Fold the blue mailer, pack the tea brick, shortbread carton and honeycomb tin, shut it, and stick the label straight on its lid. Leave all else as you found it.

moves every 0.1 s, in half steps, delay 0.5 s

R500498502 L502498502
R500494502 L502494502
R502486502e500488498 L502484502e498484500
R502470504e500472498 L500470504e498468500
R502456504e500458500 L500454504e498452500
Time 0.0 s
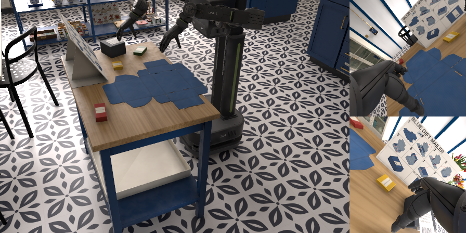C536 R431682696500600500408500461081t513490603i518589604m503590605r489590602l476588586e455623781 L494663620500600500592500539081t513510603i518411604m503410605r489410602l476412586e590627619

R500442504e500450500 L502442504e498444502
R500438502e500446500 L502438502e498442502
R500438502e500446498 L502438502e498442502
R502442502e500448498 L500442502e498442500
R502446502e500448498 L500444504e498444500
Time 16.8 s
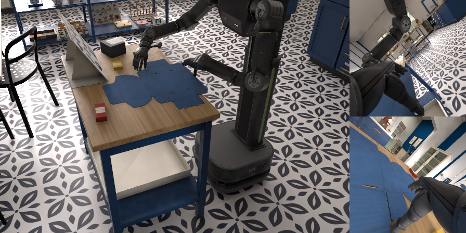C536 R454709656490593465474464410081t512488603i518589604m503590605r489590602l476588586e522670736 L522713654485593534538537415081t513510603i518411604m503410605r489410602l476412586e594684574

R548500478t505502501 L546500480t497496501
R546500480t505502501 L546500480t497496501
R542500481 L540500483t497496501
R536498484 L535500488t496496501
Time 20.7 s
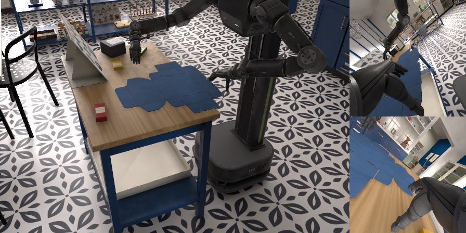C536 R448704666503594466508466406081t513489603i518589604m503590605r489590602l476588586e509663730 L557705604482597519566526429081t512510603i518411604m503410605r489410602l476412586e634640539

Lt549455491i503481490m500482495r499490496l498497498
Lt546432473i504472480m500473490r497480490l495494496
Lt514424461m500473487r497477486l492489491
Lt490442467m500481488r497479485l492487488
Li501494494m500490492r498487489l495492491
Lt487487492i501496495m500493493r499493493
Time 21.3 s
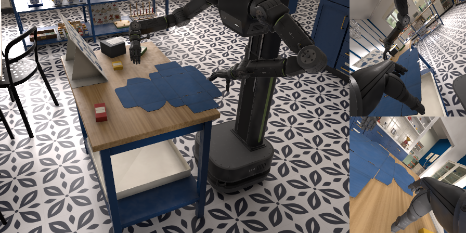C536 R448704666503594466508466406081t513489603i518589604m503590605r489590602l476588586e509663730 L557705604482597519566526429081t520506605i518409604m503409605r489410602l476412586e634639539

Lt492495498l499498497
Rt504502501i500502499 Li501497497
Rt528520501i501508497m500507499r500502499
Rt548546491i503521487m500517496r499510496l498503498
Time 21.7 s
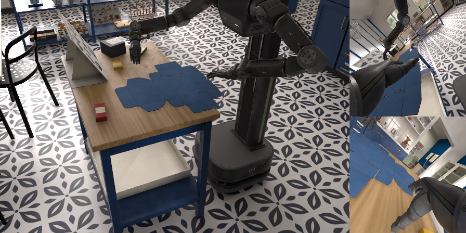C536 R448704666503594466508466406081t513489603i518589604m503590605r489590602l476588586e509663730 L557705604482597519566526429032t561426570i521385588m503378592r486385589l469403579e634639539

Rt545569474i504529480m500529488r497521490l495508494 Li500498497
Rt515576461i504525480m500527486r497523486l492514488 Li500498497
Rt489559466i502514487m500522485r497521485l492513487
Ri501505494 Li500498497
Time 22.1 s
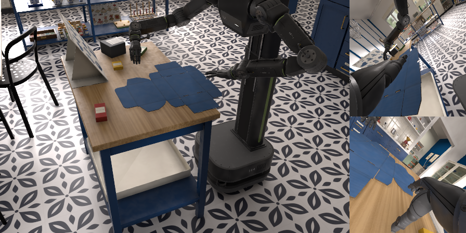C536 R448704666503594466508466406081t513490603i518589604m503590605r489590602l476588586e509663730 L557705604482597519566526429024t548413563i522382585m503371586r485378582l467400576e634639539

Rt490511493i501503496m500506494r499507493 Li500497497l500499499
Rt493504499 Ll499497496
R500514502r499502498 L502514502
R500542502 L502540502
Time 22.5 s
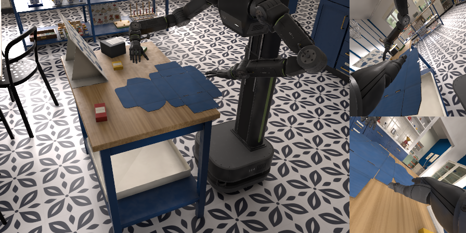C536 R448704666503594466508466406050t567553583i521615588m503617596r487609594l472594582e509663730 L557705604482597519566526429024t547413563i522381583m503371586r485378582l467400575e634639539

R502566500 L500562502
R502580500r500501498 L500574500i500501501
R502570500r500500499 L502564500
R504544500r500499501 L502540502
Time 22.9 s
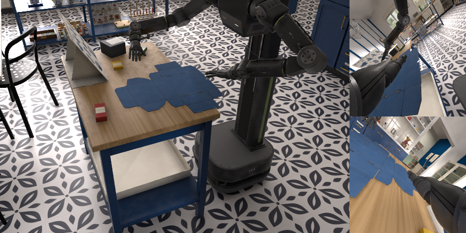C536 R448704666503594466508466406025t550586563i522618585m503629586r486620584l467601574e509663730 L557705604482597519566526429025t547413563i522379581m503371586r485378582l467399575e634639539

R502518500500500502500
R502504502
L502500500
hold
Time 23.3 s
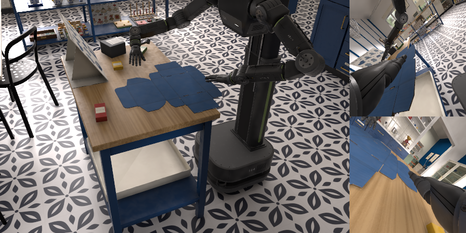C536 R448714666504594466508466406024t547587563i522618584m503629585r485623581l467601574e509665726 L557714604482597519566526429026t547413563i522379580m503371586r485378582l467399574e634645541

hold
R500508500 L502510502
R500518500 L502520502498498500500
R500526498 L502528502
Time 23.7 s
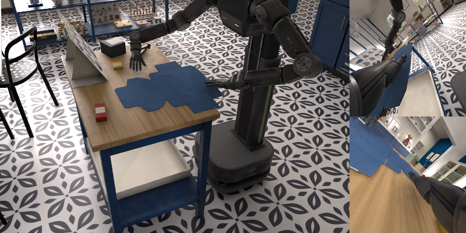C536 R448719666503594466508466406024t547587563i522618584m503629585r485622582l467601574e509666723 L557719604482597519566526429025t547413563i522379581m503371586r485378582l467399574e633648543

R502528498500498500500 L502530502
R502520498 L500530502
L500528502
L502520502
R502498496 L502512502r500501501
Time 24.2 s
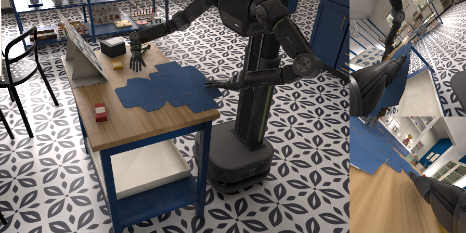C536 R448721666503594466508466406024t547587563i522618584m503629585r485622582l467601574e509666723 L557721604482597519566526429025t547413563i522379581m503371586r485378582l467399574e633649543

R504498467
R508498433 Lr500501502
R509498408 Ll500498497
R510494398 L498496500500500498500m501501501r500502502
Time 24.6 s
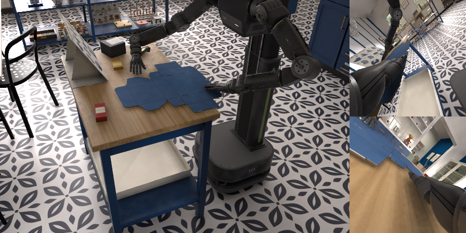C536 R448725666504594466509466407024t547587563i522618584m503629585r485622582l467601574e508667719 L557725604482597519566526430026t547413563i522379581m503370584r485378581l467399574e632651544

R510486398 L480470502503500496500r500503503
R511480404 L457446507507500493500l500498497
R506482433 L423448513509500491500r499501501l500500499
Rm501500500 L400468520511500491500r500499499
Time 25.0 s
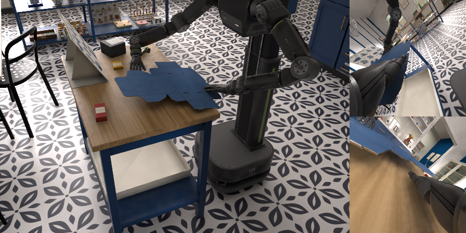C536 R448725661504594466509466406024t547587563i522618584m503629585r485622582l467601574e508667717 L557727604482597519566526430025t547413563i522379581m503370585r485377581l466398573e632652545

L390496521511502491500l500501500
L396514521511502491500
L429524515l499498497
L465530510
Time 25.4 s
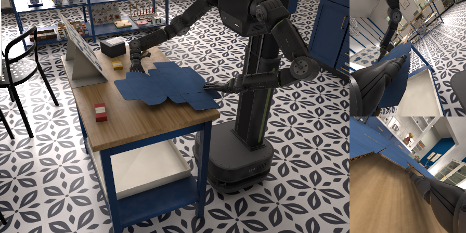C536 R449723644504594466509466406024t547587563i522618584m503629585r485622582l467601574e507668709 L554723605483596520567526430025t547413563i522379581m504371586r485380583l467398573e631652544

L490532503l499497496
R506492501 L500534502l498498497
R521466504500504500500e513506545 L502528502m499501501
R539438507500506502500 Lr499503503
